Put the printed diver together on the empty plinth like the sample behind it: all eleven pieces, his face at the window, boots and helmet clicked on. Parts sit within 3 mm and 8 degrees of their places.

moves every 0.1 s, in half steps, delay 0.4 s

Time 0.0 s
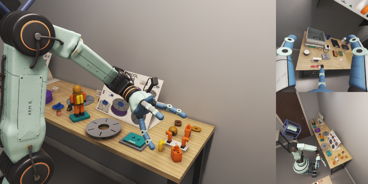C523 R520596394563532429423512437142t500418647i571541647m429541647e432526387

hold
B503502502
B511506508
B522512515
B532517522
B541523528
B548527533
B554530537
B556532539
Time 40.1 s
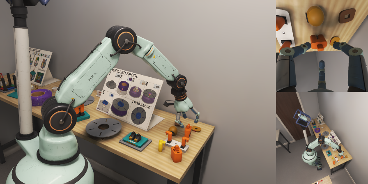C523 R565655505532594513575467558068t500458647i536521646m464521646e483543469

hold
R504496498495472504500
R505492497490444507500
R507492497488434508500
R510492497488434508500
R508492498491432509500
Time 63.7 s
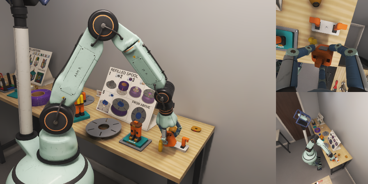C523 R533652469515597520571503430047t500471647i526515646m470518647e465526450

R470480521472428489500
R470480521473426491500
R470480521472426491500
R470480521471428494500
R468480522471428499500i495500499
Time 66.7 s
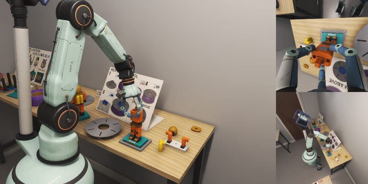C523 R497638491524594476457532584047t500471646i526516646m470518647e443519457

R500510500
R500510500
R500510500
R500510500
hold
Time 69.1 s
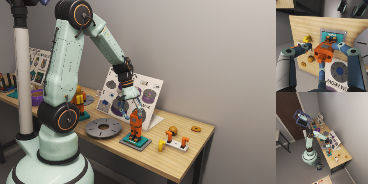C523 R497637490525594478453532582063t500460647i534519647m465520647e440518453

R582572472518514505500
R584588500515512504500
R573588514513512500500
R552582515511510499500
R532568511508506498500
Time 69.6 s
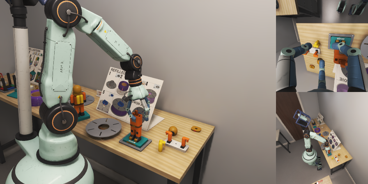C523 R509636474519597488460519590063t500460647i534519647m466520647e444518451

R516546506
R504524503502500499500
R498510501
R498506501
hold
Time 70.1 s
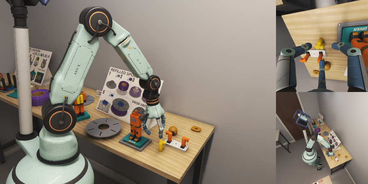C523 R524656477517599496468509594063t500460647i534519647m466520647e464527459

hold
hold
R500516500t500503499i496498499m504497499
R498532501500502500500t500507499i491495498m509495498
R498540501t500501500i499500500m501499500
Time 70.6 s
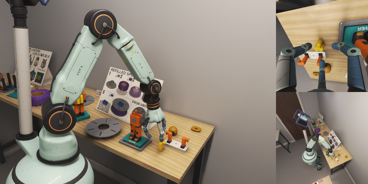C523 R524659477517598496468509594063t500460647i534519647m466520647e465528459

R500540500
R500534500
R500526500t500499500
R500512500m499501500
R500504500
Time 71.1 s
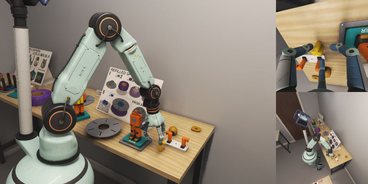C523 R524666477517598496469509595056t500463646i530518646m469518646e470531462

Ri501500500
hold
Rt500505500i496497500m505497500
hold
Rt500505500i495498500
Rt500505500i495498500m505497500
Rt500505500i495498500m505497500
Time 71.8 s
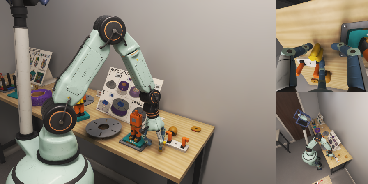C523 R524670477517598496469509595060t500462646i533519647m467519647e472533463

Rt500505500i496497500m505497500
Rt500499500i496497500m500500499
Ri496497500
Ri495497500
Ri495498500m500499500
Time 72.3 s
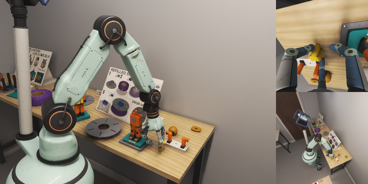C523 R524670477517598496469509595045t500469647i525515647m473516647e472533463

Ri495497500m499500500
Ri495497500
Ri495497500
Ri495497500
Ri495497500
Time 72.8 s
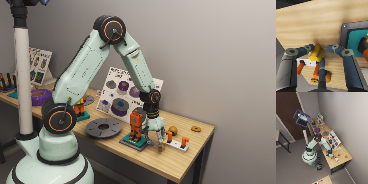C523 R524670477517598496469509595041t500468647i519511647m473516646e472533463

Ri495497500
Ri495497500
Ri495497500
Ri495497500
Ri495497499
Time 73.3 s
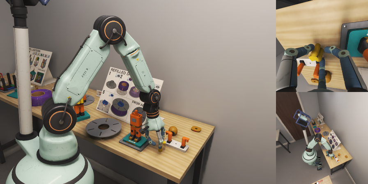C523 R524670477517598496469509595037t500468647i513507647m472516646e472533463

Rt500503499i497498498m503498499
Rt500507498i494496495m507495498
Rt500505500i498499500m504498500
Rt500501500i498499500m502498500
Rt500504499i496498498m505495498
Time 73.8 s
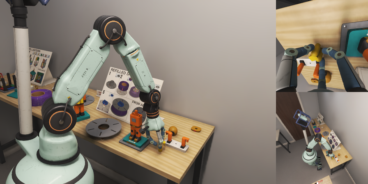C523 R524670477517598496469509595031t500468647i506503647m472516646e472533463

Rt500505498i494497496m507493497
Rt500507498i494497496
hold
Ri498499500
Rm506493498
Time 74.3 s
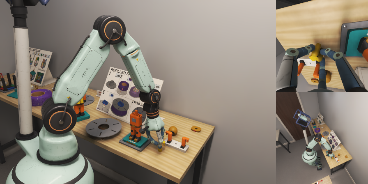C523 R524670477517598496469509595025t500470647i501500644m475516646e472533463

Rt500504499i501501501m504494499
hold
hold
R501480502503506501500m504493498
R501460506504514503500
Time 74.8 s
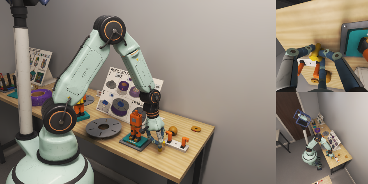C523 R524670477517598496469509595025t500471646i498499643m475516646e472533463

R501448521504536505500i499499500
R506444539505556506500
R509446551506568508500t500506498i498499499
R507454552506572508500m505493497
R503458552504576509500t500507498i497499498m506492497
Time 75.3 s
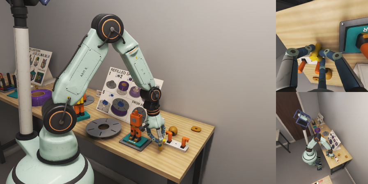C523 R524664478515599497477507597024t500470647i499500643m475516647e468530462

R499460549502576508500
R492460544499574507500i498499499
R483458539498574505500i499499499
R474458534495576504500
R465458528493576503500
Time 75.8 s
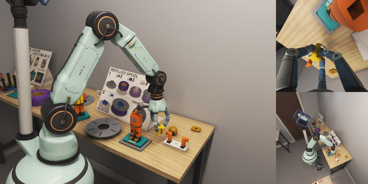C523 R525651491505600494541503591025t500470647i498499643m475515646e466530464

R457458521490574503500
R450460517490572503500
R441466515487570502500
R438476514487564500500
R460502510491542500500
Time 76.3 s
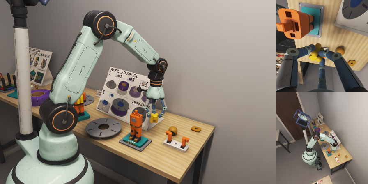C523 R518639501495599489590509543025t500471647i498499643m475515646e462528466

R484524503496522502500
R498524501498508501500t500506498i501501501m505493498
R500512500t500505498i502501501m504494498
hold
Ri499500500
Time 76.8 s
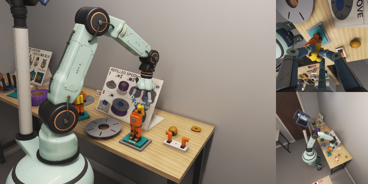C523 R505634504488598484599511491025t500471647i498499643m475515646e458527466

hold
hold
R499500498503500501500
R497504495504498500500
R497506493
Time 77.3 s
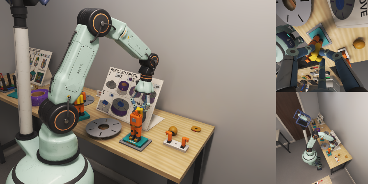C523 R504637504487598484599511489025t500470646i499499644m474516646e458527467

R498510496502498499500
R500512500
R500512500
R500510500
R500510500
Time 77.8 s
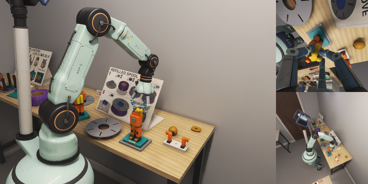C523 R504638503487598486599511491025t500470646i498499644m474516646e458527466

R500508500
R500504500
hold
Rm505493498
Rt500506499i499500499m505492498
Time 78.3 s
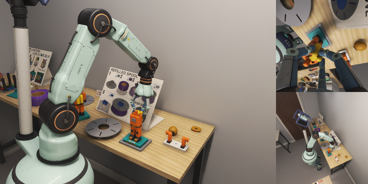C523 R504641503487598486599511491025t500470646i498499644m474516646e459527467

Rt500503499m503496499
Rt500500499i500500501m500501500
Rt500498500i502501501m498501500
Rt500496500i504502500m496502500
Rt500489500i516509501m490505500
Rt500488500i527516502m490505500
Rt500495500i527516503m495502500
Rt500503500i520511502m502498500
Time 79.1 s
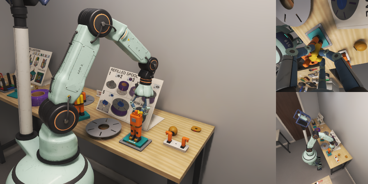C523 R504641503488598486599511491027t500469646i499500644m473517646e459527467

Rt500506500m505497500
hold
Ri502501500
R500498500
hold
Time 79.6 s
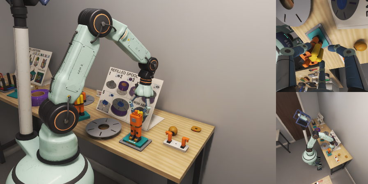C523 R504641503488598486599511491057t500461646i527516647m466520646e459527467

hold
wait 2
R500488500
R500466500
R513452494505514493500
R532448484516538481500
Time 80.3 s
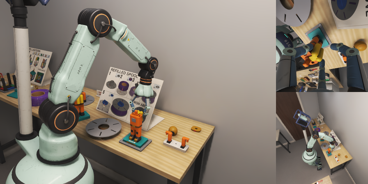C523 R504641503488598486599511491055t500464646i530517647m469518646e459527467

R552460475524558475500
R564482472528568475500
R567504473526572481500
R568516474523574489500
R566526475518576500500
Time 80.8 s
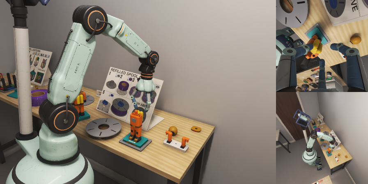C523 R509631501495600495596504473055t500464646i530517647m469518646e452522459

R564534476511576513500
R562542477502574523500
R559548481497572530500
R551556482493566532500
R538562486492556530500
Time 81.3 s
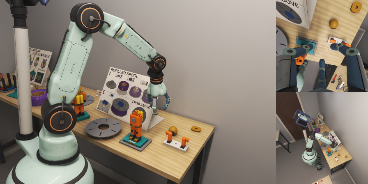C523 R527634495507599514556507418055t500464646i530517647m469518646e459524457

R523552493492538521500
R510532497495518509500
R502514499
R497506499
hold
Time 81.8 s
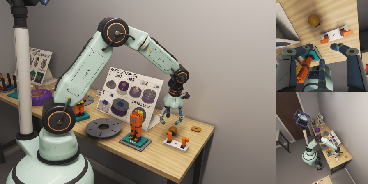C523 R540648490487599510497510401055t500464646i530517647m469518646e481539461

hold
hold
R503516501t500504500i495498500m504498500
R503532501
R503540501500498500500t500504500i496498500m504498500
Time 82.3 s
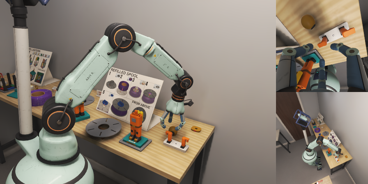C523 R541651490486598510492509401055t500464646i530517647m469518646e482540462

R503538501t500504500i496497500m504497500
R500534500t500504500i496497500m504497500
R500526500t500504500i496497500
R500514500t500504500i495497500m504498500
Rt500504500i495498500m504498500
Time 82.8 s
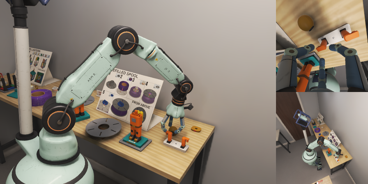C523 R541659490485598510493509401045t500469646i526515647m474516646e486543463

Rt500504500i495498500m504498500
Rt500504500i495497500m504498500
Rt500504500i496497500m504498500
Rt500504500i496497500m504498500
Rt500504501i495497500m504498500
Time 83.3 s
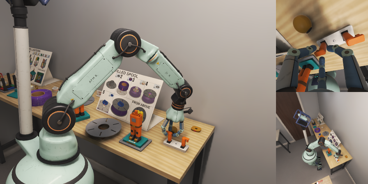C523 R541662490486598510493509401032t500475646i519511647m479512646e487545463

Rt500504501i495497500m504497500
Rt500504500i495497500m504497500
Ri499499500m500499500
Rt500504498i495497497m504498498
Rt500507496i491495494m509495495
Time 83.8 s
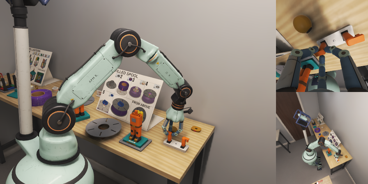C523 R541662490486598510493509401019t500481647i513507647m484509647e487545463

hold
Rt500506497
R500496500
R500480500i493496496
R497460499
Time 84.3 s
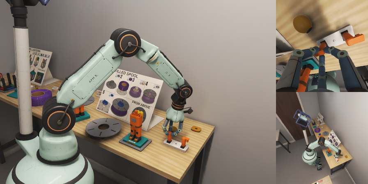C523 R541662490486598510493509401016t500483646i511507646m485509646e487545463

R479442497
R458430496
R436422495503498501500
R420422494504498503500
R410422492
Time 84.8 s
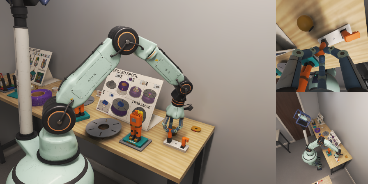C523 R540654490486598510493509401016t500483646i511507646m485509646e483540462

R408428493502498504500
R414442492
R426460493
R452494496
R478520500502500504500
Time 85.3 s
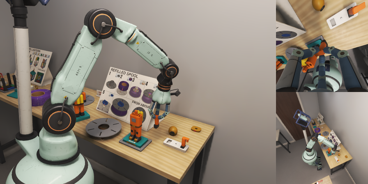C523 R518634488485598512494511401016t500483646i511507646m485509646e460524455

R496522500
hold
R500502500
hold
hold
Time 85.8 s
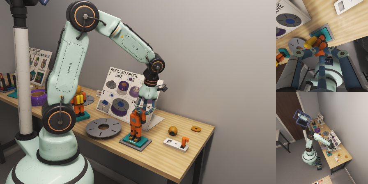C523 R507632487484598513494512401016t500483646i511507646m485509646e452521453

hold
R498502501498500501500
R495504503496500500500
R495508504496498500500
R495508504496498500500
R495510504
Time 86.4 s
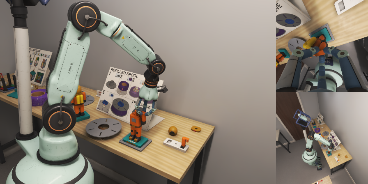C523 R507633487483598512494511401016t500483646i511507646m485509646e452521453

R496510502
R500510500
R502512499
R500512500
R500510500
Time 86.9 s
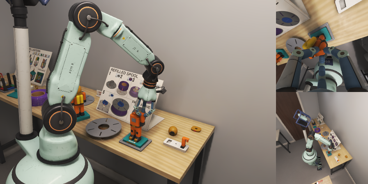C523 R506635488483598509496508400016t500483646i511507646m485509646e453521454

R500508500
R500500500
hold
hold
hold
hold
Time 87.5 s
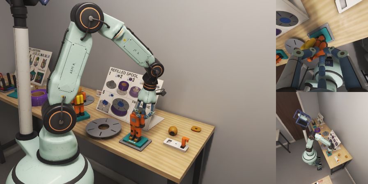C523 R506637488483598509495509400016t500483646i511507646m485509646e454522455

hold
Rt500504499i495497498m507497497
Rt500501499i498499499m502499499
Rt500499500i501501500m499501500
R500500500t500496500i503502500m497502500
Rt500495500i506503500m495502500
Rt500485500i515509500m487507500
Rt500489500i513508500m490506500
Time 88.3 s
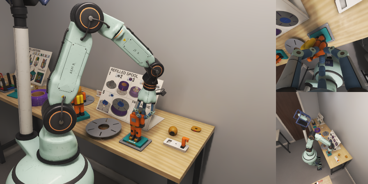C523 R506637488483598509495508400017t500482646i512507647m485509646e454522455

Rm493504500
Ri504502500
hold
hold
hold
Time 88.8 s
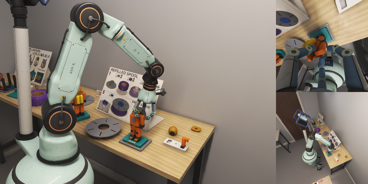C523 R506637488483598509495508400044t500469646i525514647m474515646e454522455

R502494499
R506476499500496496500
R518462496502490486500
R547474491506476466500
R577496485506462448500
R592514485499454438500
R594524484487450440500
